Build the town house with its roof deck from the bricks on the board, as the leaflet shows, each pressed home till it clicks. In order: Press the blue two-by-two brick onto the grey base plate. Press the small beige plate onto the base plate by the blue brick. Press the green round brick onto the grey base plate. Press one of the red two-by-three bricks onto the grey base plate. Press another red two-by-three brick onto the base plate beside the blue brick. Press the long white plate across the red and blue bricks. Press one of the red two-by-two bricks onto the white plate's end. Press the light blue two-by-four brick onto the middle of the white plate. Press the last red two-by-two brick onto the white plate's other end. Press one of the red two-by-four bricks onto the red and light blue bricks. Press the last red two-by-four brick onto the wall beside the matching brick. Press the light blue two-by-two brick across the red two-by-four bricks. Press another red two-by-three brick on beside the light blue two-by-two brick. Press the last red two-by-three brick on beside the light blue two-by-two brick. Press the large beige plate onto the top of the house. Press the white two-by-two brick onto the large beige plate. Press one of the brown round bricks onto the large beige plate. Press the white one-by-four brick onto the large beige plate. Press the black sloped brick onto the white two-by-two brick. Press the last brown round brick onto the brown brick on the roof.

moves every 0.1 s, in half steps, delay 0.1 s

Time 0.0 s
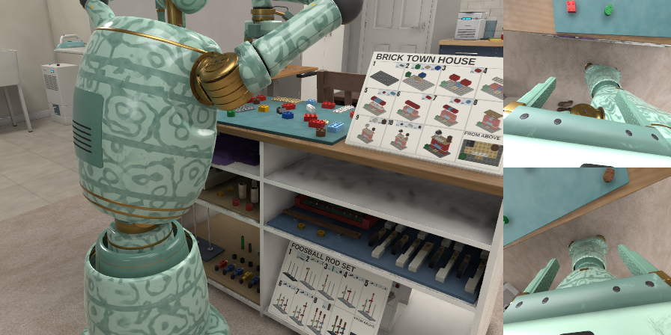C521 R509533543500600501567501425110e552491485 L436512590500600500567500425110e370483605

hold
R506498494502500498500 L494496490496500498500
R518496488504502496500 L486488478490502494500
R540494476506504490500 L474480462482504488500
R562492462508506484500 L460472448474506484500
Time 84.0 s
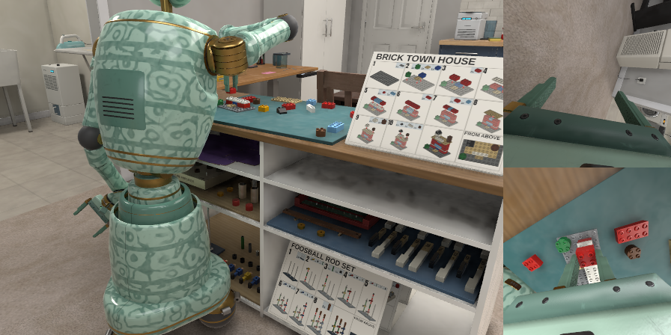C521 R479571668500600500578500562031e532507619 L328697605424565489435428525110e360596581

R498524498502500500500
R498524498
R500514498
R500506496
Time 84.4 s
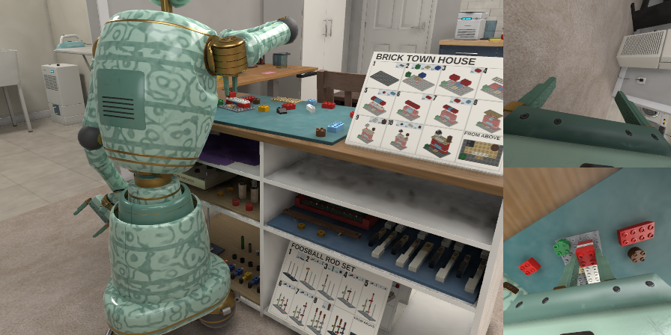C521 R479575668500600501578499562031e533510620 L328697605424565489435428525110e360596581

R498502496
R498502500
R498502504
R502502502
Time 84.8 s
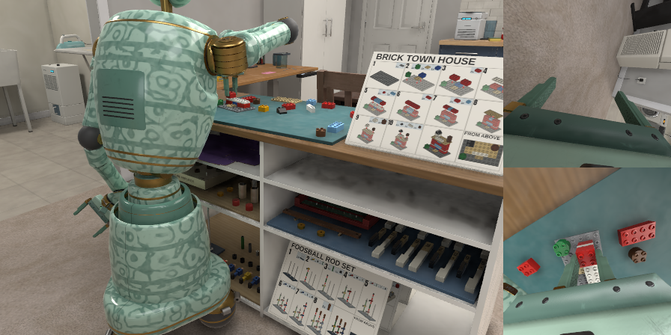C521 R479576668500600501578499562031e533510620 L328697604424565489435428525110e360596581

R506504500
R504518498
R500530498
R500528498
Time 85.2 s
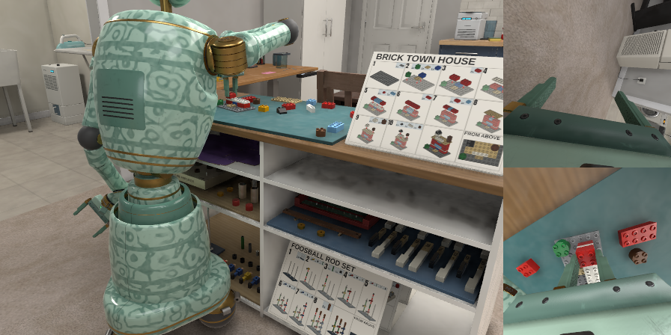C521 R479576668500600501578499562031e533511620 L328697604425565489435428525110e360596581

R500526498
R500516498
R500504498
R500502498
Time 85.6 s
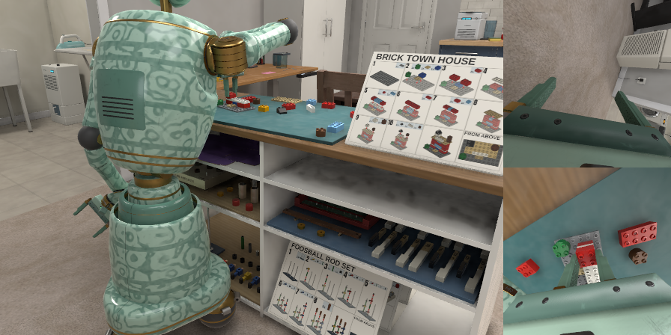C521 R479576668500600501578499562031e533511620 L328697604424565489435428525110e360596581

hold
hold
R500502498500500500513
hold
hold
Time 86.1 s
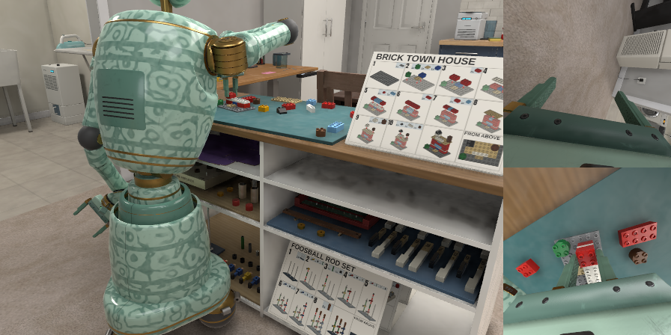C521 R479577668500600501578499562044e533511620 L328697604424565489435428525110e360596581

hold
R500492500
R502478500
R510464496
R526452488500502500500
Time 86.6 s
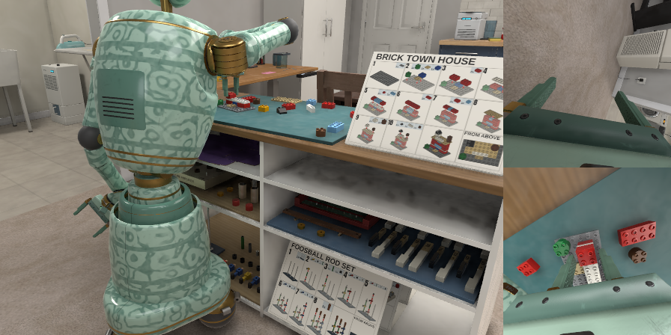C521 R479575668500600501578499562044e533510620 L328697605424565489435428525110e360596581

R548450476500508500500
R572458464500512500500
R590466458498518500500
R596468456498524500500
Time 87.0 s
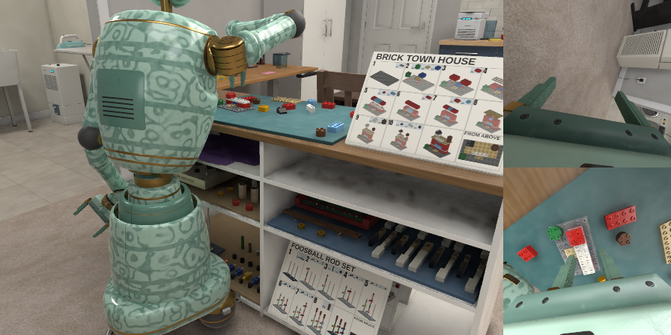C521 R489565663500600501581499558044e540504611 L328697605424565489435428525110e360596581

R596468454498530500500
R596470452498534500500
R598474452498538500500
R600478454498540500500
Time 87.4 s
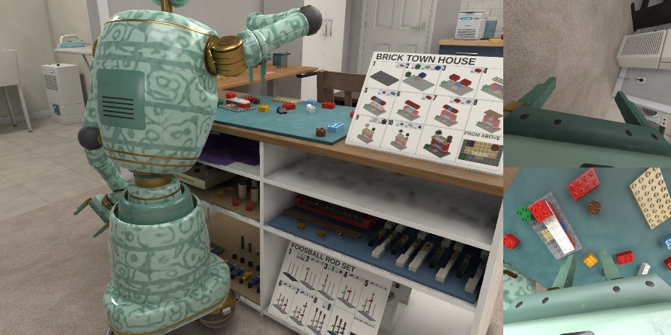C521 R509559655500600501591500541044e551501594 L328697605424565489435428525110e360596581

R600480454498538498500
R600482452498538498500
R600484452500538498500
R600486454500540500500
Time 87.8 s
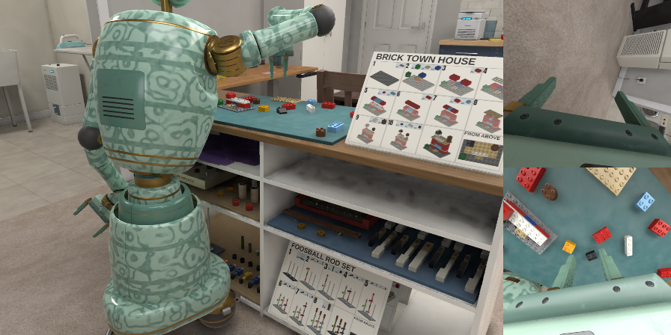C521 R528555646500600501599500517044e557502577 L328697605424565489435428525110e360596581

R602490454498540500500
R602492452498538498500
R602496452498536498500
R602498452498534498500
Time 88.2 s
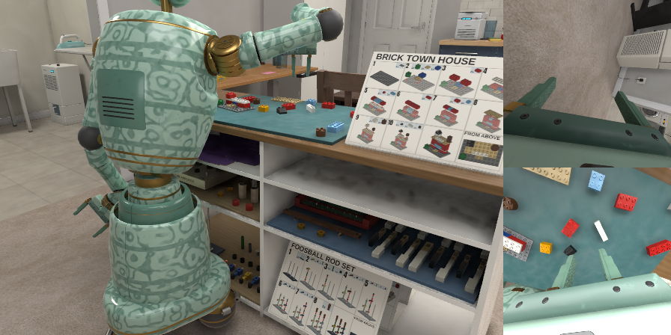C521 R552552636500600501599501486044e560505564 L328697604424565489435428525110e360596581

R600502454498530498500
R594502456500524498500
R580504462500518498500
R556504474498512498500
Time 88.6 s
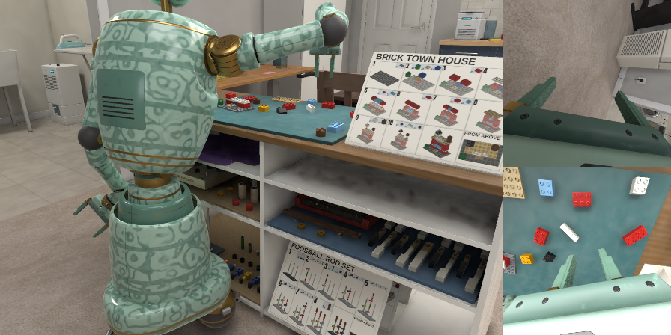C521 R573552627500600501594501465044e561509556 L328697605424565489435428525110e360596581

R532502486498506498500
hold
hold
hold
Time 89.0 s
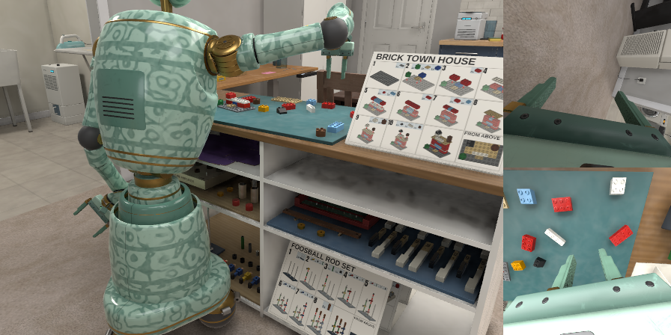C521 R581552623500600500592500460044e562510554 L328697605424565489435428525110e360596581

B499500499
R500498498 B491501492
B477503479
B463505466
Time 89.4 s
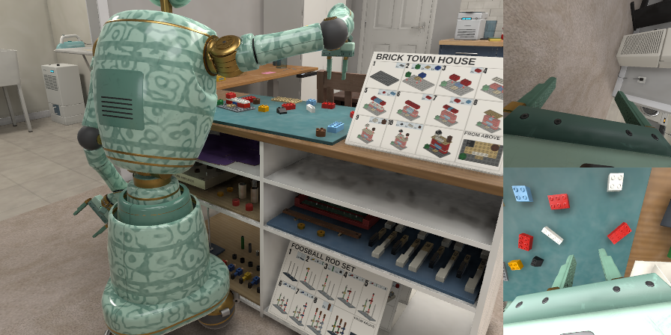C521 R581553621500600500591500459044e561510552 L328697604424564489435428526110e359596580

B452507457
B447509453
B450508455
B458506462
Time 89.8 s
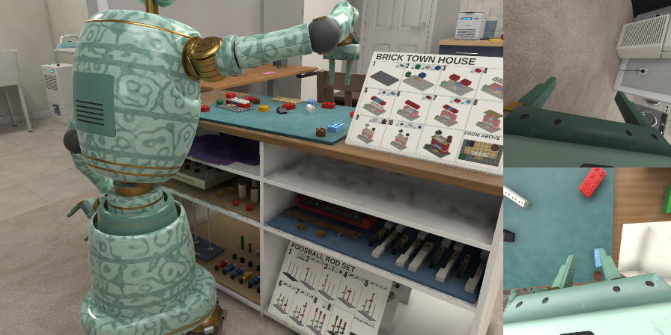C521 R575552581500600500585500447044e548510520 L322697598424565499439428534110e352596571

B471504474
hold
hold
hold
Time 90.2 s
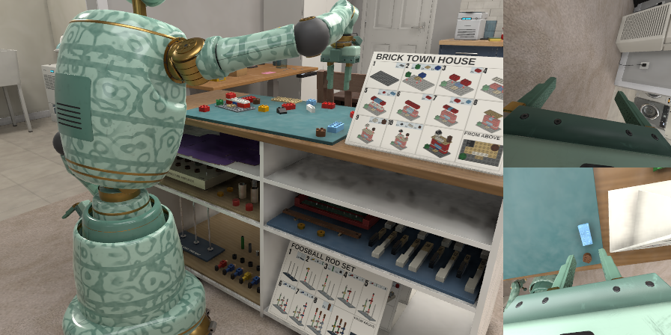C521 R571552563501600500581500442044e538510499 L319697596424565504441428537110e346596566

hold
hold
hold
hold
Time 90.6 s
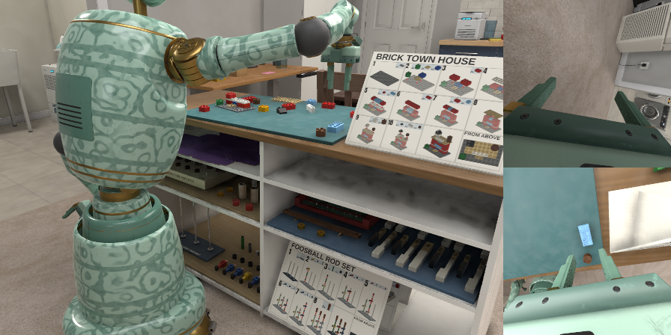C521 R571552563500600500581500442044e538510499 L319697596424565504441428538110e346596566

hold
R498496500
R500486500
R500474500
